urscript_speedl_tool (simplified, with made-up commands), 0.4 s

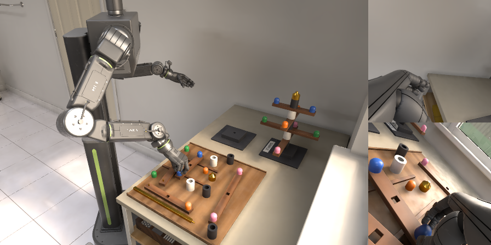R -21 690 830, 1 100 3, 94 0 -35, 16, tips 13 23 105, 20 52 105, 5 52 105, -9 36 47, -18 35 43. L 22 542 1415, 65 51 -57, -58 -15 -80, 81, tips 13 10 103, 18 -89 104, 3 -90 105, -11 -90 102, -24 -88 86. Base. Camera 742, 0 49 87, 100 1 0

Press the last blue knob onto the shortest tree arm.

right: speedl(in_tool([-0.015, -0.005, 0.007, -0.11, 0.38, -0.01]), a=5)
right: rq_move(252)
right: set_thumb([-0.001, 0.010, -0.004])
right: set_index([-0.001, -0.004, -0.002])
right: set_middle([0.001, -0.003, -0.001])
right: set_ring([0.000, 0.000, 0.000])
right: set_little([0.000, 0.000, 0.000])
left: speedl(in_tool([0.000, 0.000, -0.001, 0.00, 0.00, 0.00]), a=5)
left: rq_move(0)
left: set_thumb([0.000, 0.000, 0.000])
left: set_index([0.000, 0.000, 0.000])
left: set_middle([0.000, 0.000, 0.000])
left: set_ring([0.000, 0.000, 0.000])
left: set_little([0.000, 0.000, 0.000])
set_base([0.000, 0.000, 0.000])
